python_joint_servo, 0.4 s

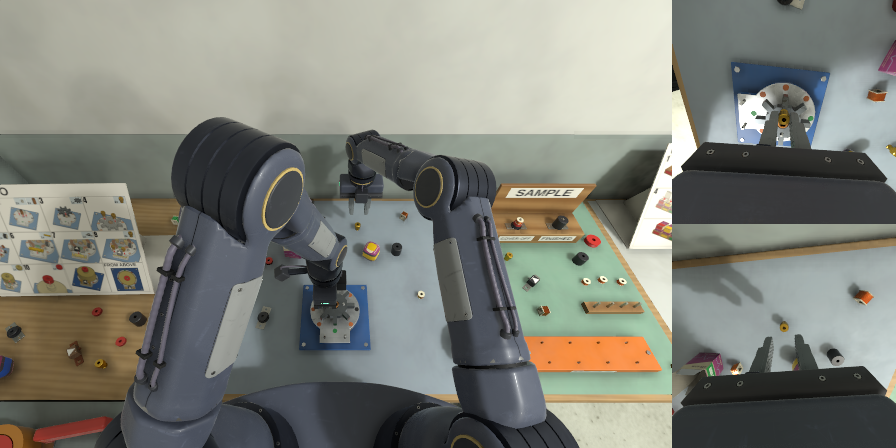R joints -12 74 1 47 -23 65 22, 644 -65 891, 1 0 -100, 0 -100 0, 30. L joints -45 55 -22 113 1 25 120, 376 24 878, 1 0 -100, 100 2 1, 16. Torso joints 584. Base. Head 0 52. Camera 49 0 1591, 61 0 -79, 0 -100 0
right.servo_j([-0.204, 1.288, 0.010, 0.819, -0.393, 1.133, 0.390])
right.gripper.move(0.030)
left.servo_j([-0.783, 0.958, -0.391, 1.965, 0.020, 0.432, 2.088])
left.gripper.move(0.016)
torso.move(0.584)
base.move(0.000, 0.000, 0.000)
head.move(0.001, 0.908)

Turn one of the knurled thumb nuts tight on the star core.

left.servo_j([-0.622, 0.921, -0.198, 1.961, -0.346, 0.460, 1.423])
left.gripper.move(0.009)
